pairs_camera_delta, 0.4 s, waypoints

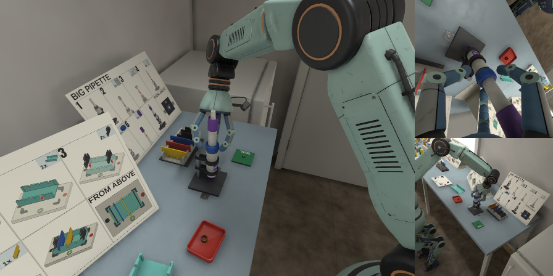R 14 16 672, -11 98 18, -18 16 -97, 54, tips 0 -35 147, 31 17 146, -31 18 146. Camera 574, 1 -80 -61

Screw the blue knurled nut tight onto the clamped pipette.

position x=-2 y=+0 z=+0 rotation rx=+0.2 ry=-17.9 rz=-13.7 grip=-34 thumb thumb_x=+0 thumb_y=+16 thumb_z=+0 index index_x=-9 index_y=-5 index_z=+0 middle middle_x=+11 middle_y=-6 middle_z=+0
